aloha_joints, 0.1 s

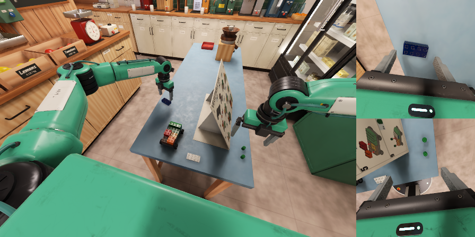R joints 120 43 -118 128 -76 72 -99, 439 -167 173, 0 0 -100, -6 -100 0, 110. L joints 88 39 -97 75 90 -81 14, 704 288 61, 0 0 -100, -37 -93 0, 84. Torso joints 567. Base. Head 17 50. Camera 129 23 574, 61 19 -77, 30 -95 0
[1.528, 0.683, -1.698, 1.313, 1.571, -1.411, 0.253, 0.76, 2.096, 0.743, -2.057, 2.229, -1.330, 1.261, -1.727, 1.00, 0.567, 0.000, 0.000, 0.000, 0.301, 0.868]

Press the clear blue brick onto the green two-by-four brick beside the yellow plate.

[1.504, 0.677, -1.700, 1.302, 1.559, -1.390, 0.249, 0.76, 2.096, 0.743, -2.056, 2.228, -1.330, 1.261, -1.728, 1.00, 0.567, 0.000, 0.000, 0.000, 0.301, 0.868]
